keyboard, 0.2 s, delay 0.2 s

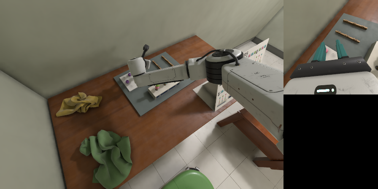R 21 534 557, 21 61 77, 97 0 -26, 35. Base. Head -30 60. Camera 666, 0 87 50, 100 0 0

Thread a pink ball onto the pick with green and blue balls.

> a8 f23 w7
